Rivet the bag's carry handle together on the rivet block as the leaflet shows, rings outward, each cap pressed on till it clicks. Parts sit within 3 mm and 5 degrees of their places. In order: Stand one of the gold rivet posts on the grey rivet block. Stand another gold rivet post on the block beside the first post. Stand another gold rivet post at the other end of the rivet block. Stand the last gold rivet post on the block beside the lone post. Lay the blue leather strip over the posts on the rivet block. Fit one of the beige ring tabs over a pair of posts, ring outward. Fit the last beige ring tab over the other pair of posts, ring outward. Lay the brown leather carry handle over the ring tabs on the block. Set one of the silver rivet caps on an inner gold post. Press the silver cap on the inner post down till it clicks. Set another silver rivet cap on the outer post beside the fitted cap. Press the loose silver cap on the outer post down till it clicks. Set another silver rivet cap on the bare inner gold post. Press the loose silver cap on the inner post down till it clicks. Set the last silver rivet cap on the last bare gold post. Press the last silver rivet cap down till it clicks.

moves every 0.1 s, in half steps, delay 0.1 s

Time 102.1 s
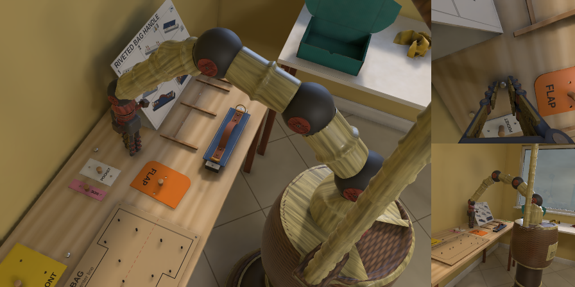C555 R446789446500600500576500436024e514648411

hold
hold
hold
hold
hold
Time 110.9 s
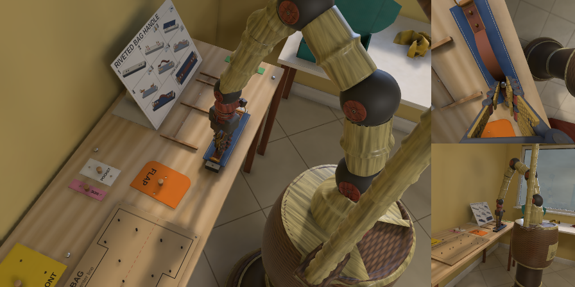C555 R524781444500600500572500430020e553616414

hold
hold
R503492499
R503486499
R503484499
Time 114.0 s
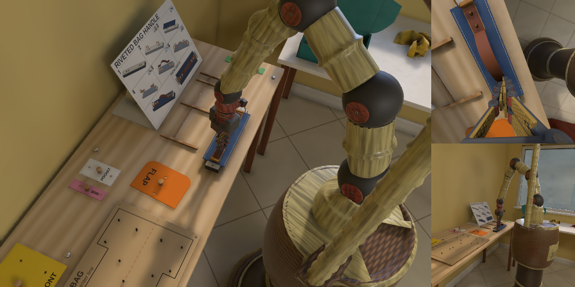C555 R524780444500600500572500430000e553617415

hold
R503514499
R501496498
R501476498
R498458492500500500524
R480452472501494503500
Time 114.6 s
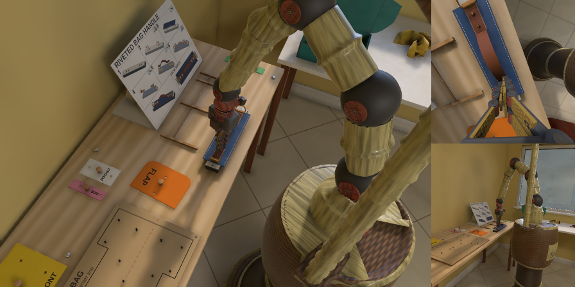C555 R523778444501600500571499430000e554615413

R455460452499488502500
R433478439500482500500
R422494434500480500500
R417504431500482500500
R418504429499482502500
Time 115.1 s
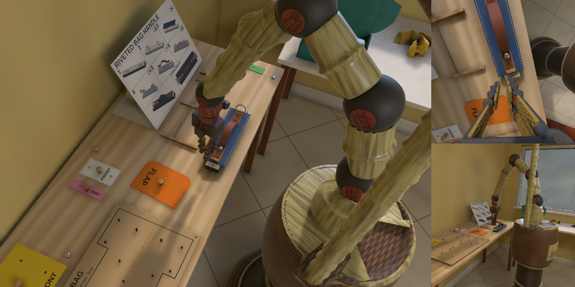C555 R509772430500600500580500440019e550611402

R421504428497484501500
R421502428499486502500
R421504428499488502500
R419504430499488502500
R419506430499488502500
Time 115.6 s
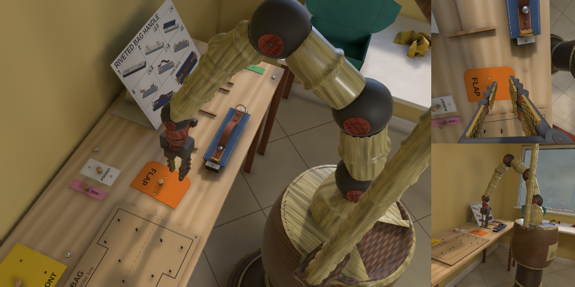C555 R487773412501600501587500451030e538615392

R418504429498488503500
R421504428496488502500
R419504430499488502500
R419504430499488502500
R419504430499488502500
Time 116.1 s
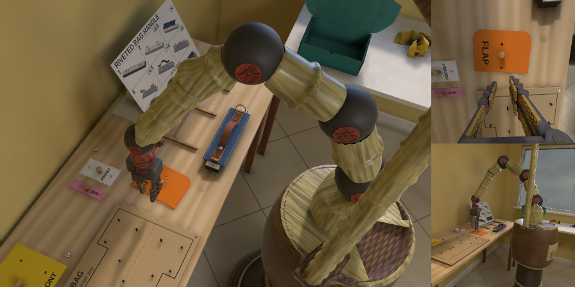C555 R465775393501600501592500461030e527621381

R421504431499488502500
R422504430499488502500
R419502430498488503500
R419502430499488502500
R422504430499488502500
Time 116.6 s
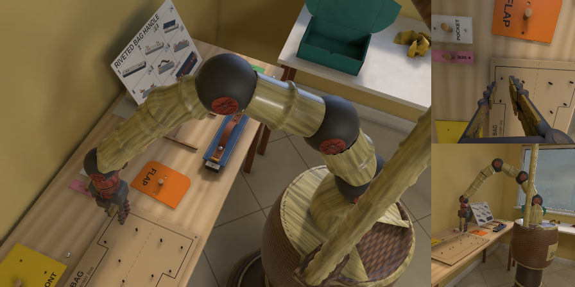C555 R444777374501600500596499471030e516630371

R422504430499488502500
R422504430499488502500
R421504431499488502500
R426506435499490502500
R431510438498492503500
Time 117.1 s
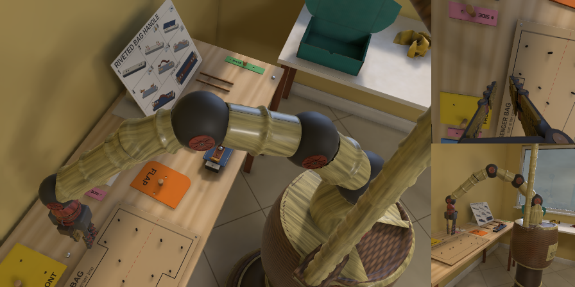C555 R422779356501600500598499482030e505644361

R446508451498494503500
R462506464
R478502480501498503500
R489500488
Re483516496
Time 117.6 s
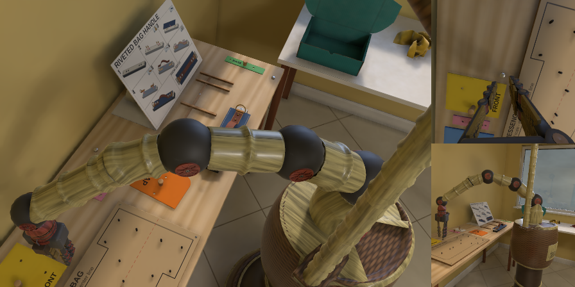C555 R410782346501600500599499486030e499656355

hold
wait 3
R503496499
hold
hold
R504506512500500500494
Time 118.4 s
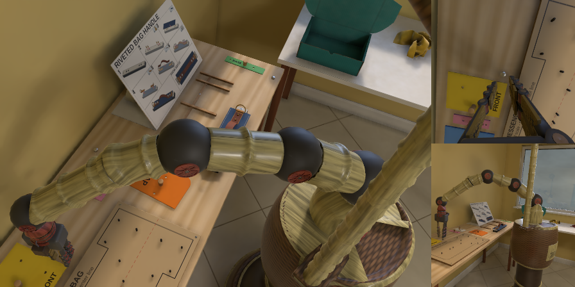C555 R410782345500600500599500486030e498656354

R506518523
R509526526
R506524519
R506518512
R505512503
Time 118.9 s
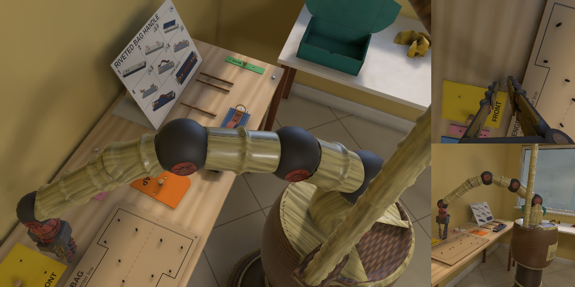C555 R410788350500600500599500486024e497659356

hold
hold
hold
R503496499500500500483
hold
hold
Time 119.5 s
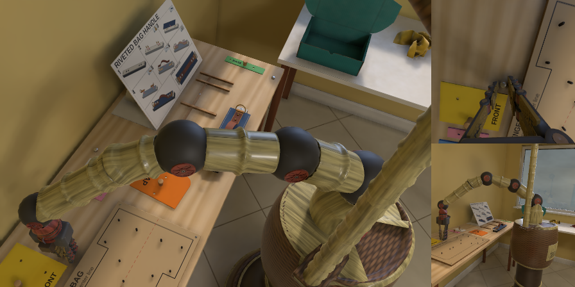C555 R410789350500600500599500486024e497660357

hold
hold
hold
hold
hold
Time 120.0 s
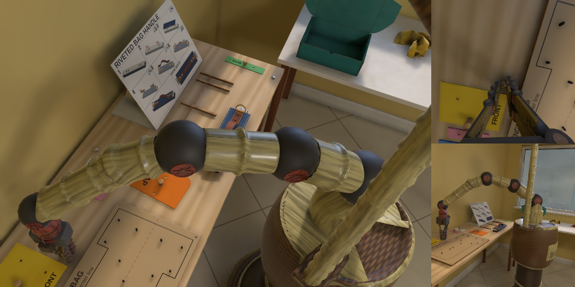C555 R410789350500600500599500486013e497660356

hold
hold
hold
hold
R504476501
R508456506
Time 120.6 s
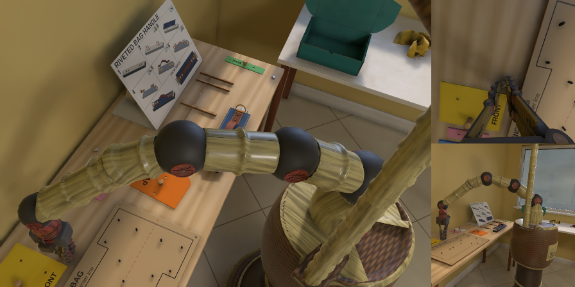C555 R410789350500600500599500486012e497660356

R525438520499504502500
R548436536500508500500
R567452551500510500500
R581474563499512497500
R589492568499512497500
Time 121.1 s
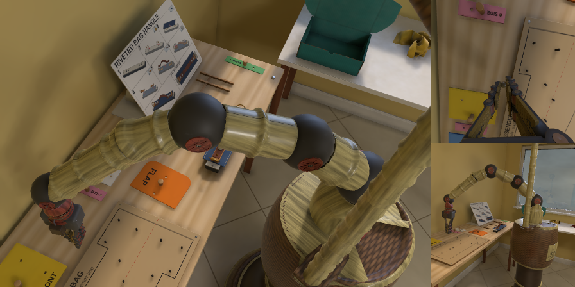C555 R421777358499600500598501480012e504645360

R587492567501512498500
R588490566501512498500
R587488567501514498500
R589490568501514498500
R589492568501514498500
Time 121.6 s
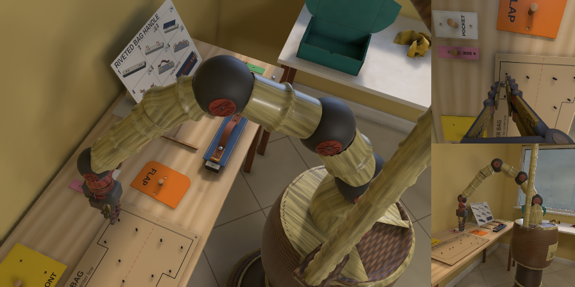C555 R444775376499600499595500469012e515631370

R587490567501512498500
R587490567501512498500
R587490567501514498500
R589492568501514498500
R589490568501514498500
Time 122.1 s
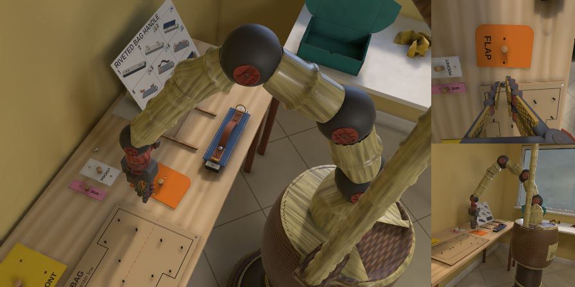C555 R466774394500600499590500457012e526621380

R589490568501512498500
R587490567501512498500
R587492567501514498500
R587492567501514498500
R589490568501514498500
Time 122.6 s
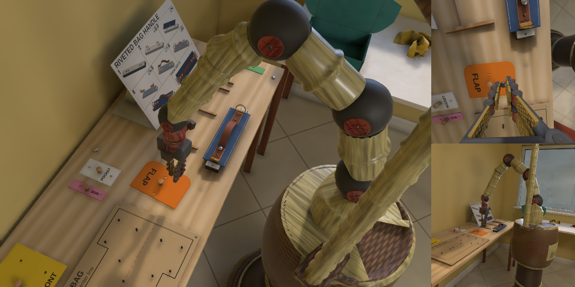C555 R489772412500600499585500447012e538615390

R589490568501514498500
R587492567503514499500
R584496568503516499500
R579500562501518498500
R563506550501516498500
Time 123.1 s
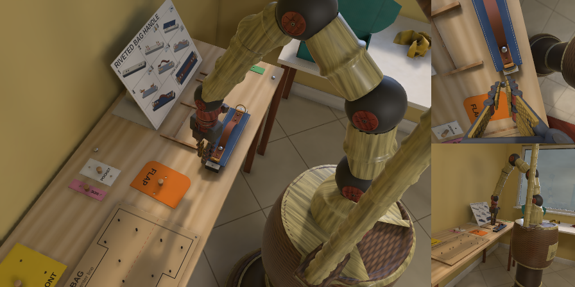C555 R511772430499600499576500436012e550610400

R544510535501512498500
R526512518
R515508510
hold
R503498502500502500500
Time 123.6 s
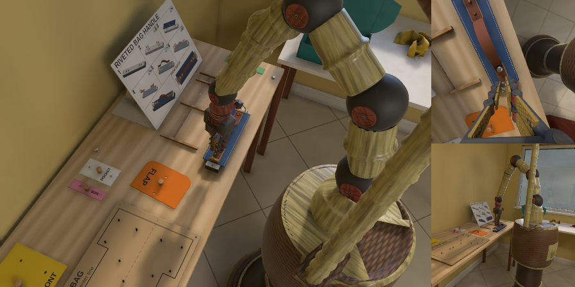C555 R520774436500600500572500430012e554612406

hold
hold
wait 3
R508506503
R510514507
R512516508
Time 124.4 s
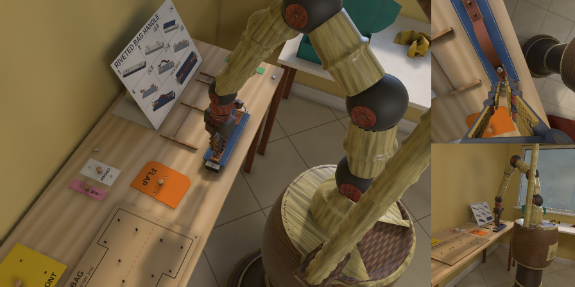C555 R520775437500600500571500430012e554612407

R508510506
R506508502
R503506499
R503510499
R503512499
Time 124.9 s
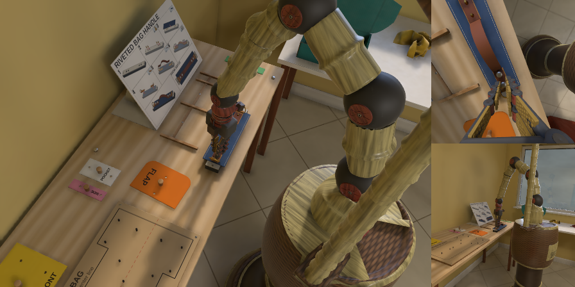C555 R521779438500600499571499430012e553615410

R503508499
hold
hold
R503498499500500500510
R503498499500500500507
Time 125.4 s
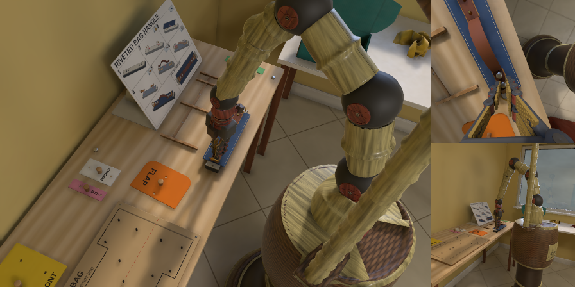C555 R521781438500600500571500430012e552616410

hold
hold
hold
hold
R503496499
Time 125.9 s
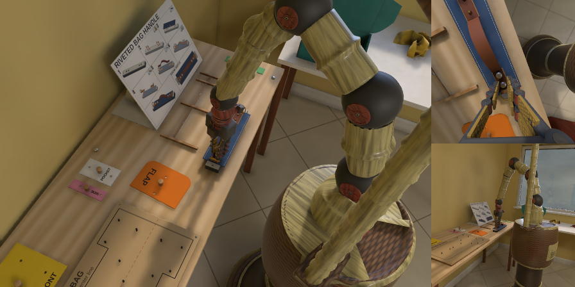C555 R521781438500600500571499430020e552616411

R503490499
R503484499
R503484499
R503486499
hold
hold
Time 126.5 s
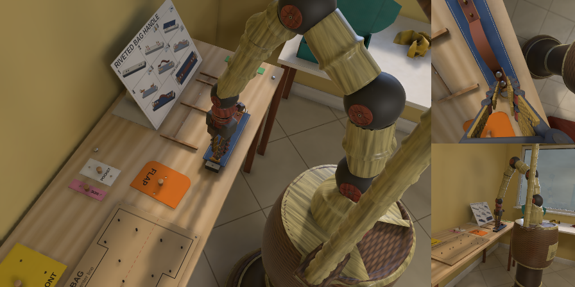C555 R522779438500600500571499430020e553614409

hold
R503498499500500500480
hold
hold
hold
hold
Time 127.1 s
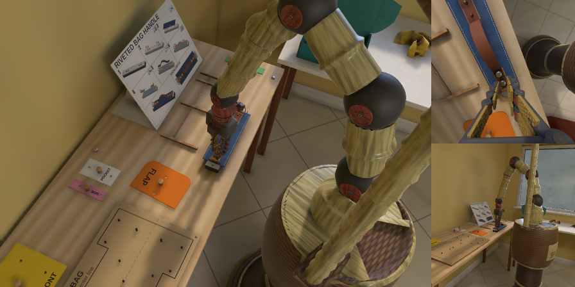C555 R522778438501600500571499430017e553614409

hold
hold
hold
R503498499
R503502499
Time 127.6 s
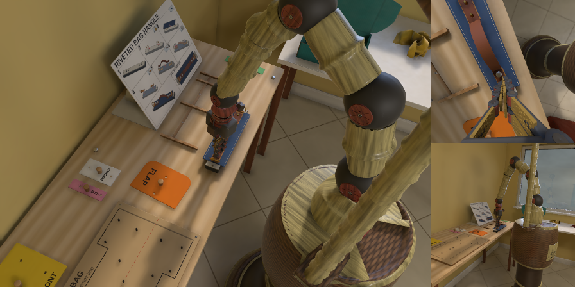C555 R522778438501600500571499430000e553614409

R503506499
R502508501
R502508501
R503508499
R504512498
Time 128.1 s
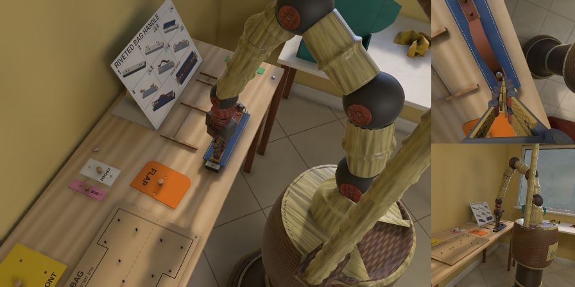C555 R521780438500600500571500430000e552615410

R504516498
R506520499
R506524499
R504526498
R504530498500500500500
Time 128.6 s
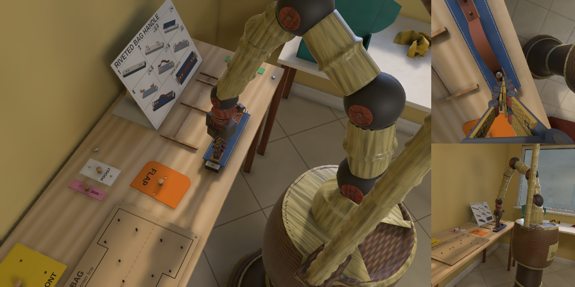C555 R521780438500600500571500430000e551616411

hold
hold
R504514498
R503494499
R503476499
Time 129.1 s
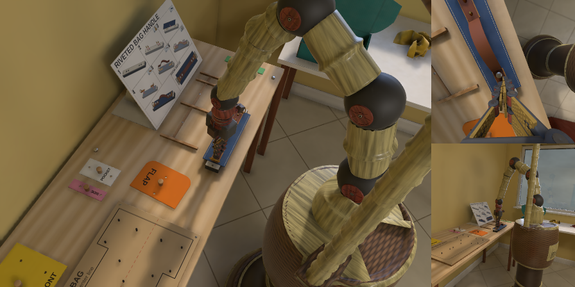C555 R521780438500600500571500430000e552616410

R497458498500498500524
R471454497500490500500
R436464497500484500500
R408484500500480500500
R395500501499480502500
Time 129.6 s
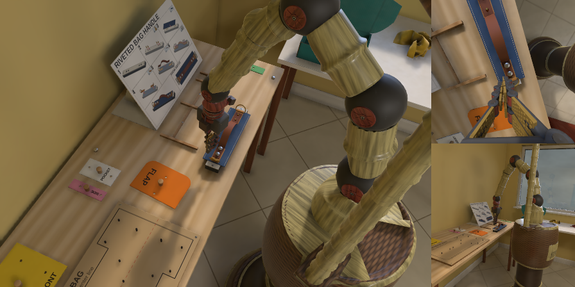C555 R512772438500600500577500436002e552612406

R392508501499480502500
R393506500499480502500
R396504499499482502500
R396506499501482503500
R395506501501482503500
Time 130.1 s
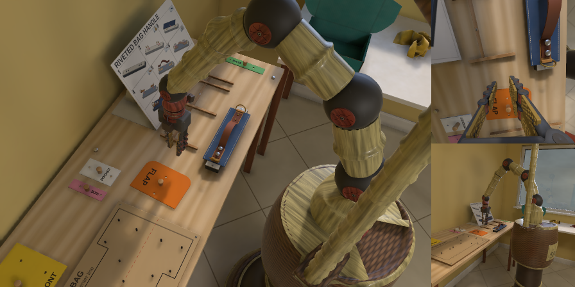C555 R483774438501600499587499450030e537621405

R393508500501482503500
R393506500501482503500
R395508501501482503500
R395506501501482503500
R395506501501482503500
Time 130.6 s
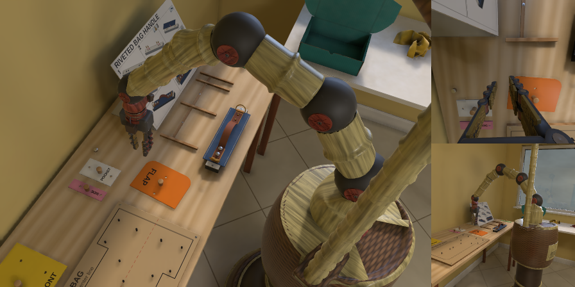C555 R454777438501600500594499465030e523633405

R396506499501482503500
R396508499499484502500
R398510500499484502500
R407512501501486503500
R427510501501488503500
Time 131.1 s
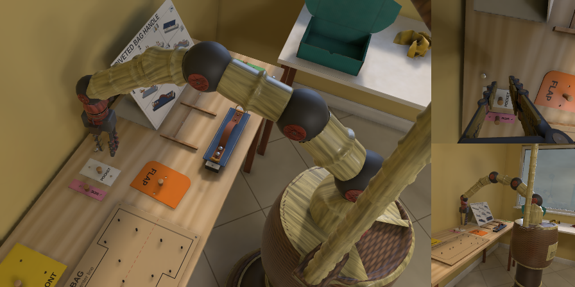C555 R426780438501600499598498480030e508652404

R448506498501492503500
R468502500501496503500
R484500501501498503500
R496498499501498503500
hold
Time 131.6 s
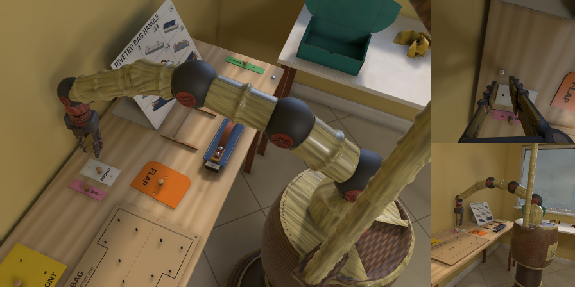C555 R415782438501600500599499486030e502665404

R503496499
hold
hold
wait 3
R505504513500500500494
R507516529
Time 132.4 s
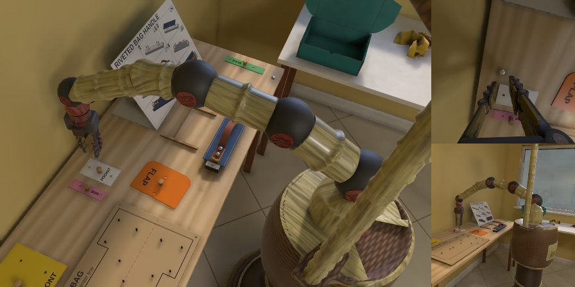C555 R414782438500600500599500486030e502665404

R506526533
R505526528
R505518513
R505510503
R504502498
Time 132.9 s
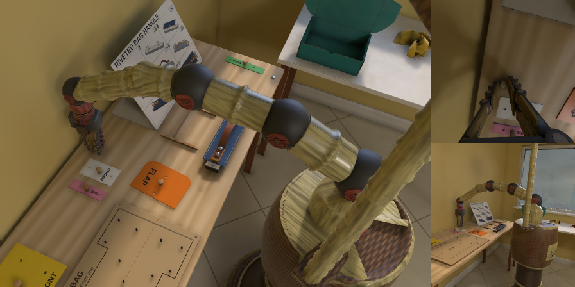C555 R415789445500600499599499486024e501672408

hold
hold
R503496499500500500483
hold
hold
hold
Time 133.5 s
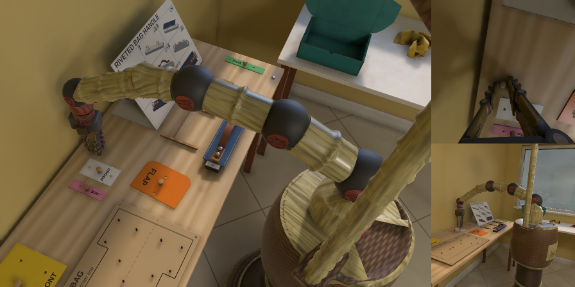C555 R415790444501600500599499486024e501673408

hold
hold
hold
hold
hold
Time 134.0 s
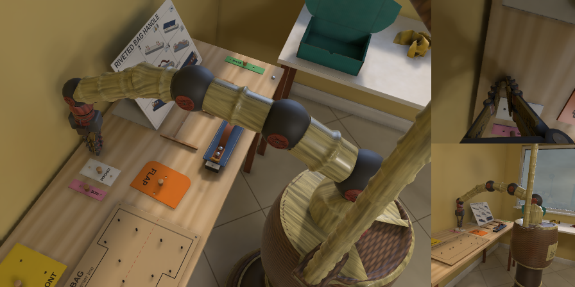C555 R415789444501600500599499486013e501673408

hold
hold
hold
R506476499
R512454501
R533434501502498501500
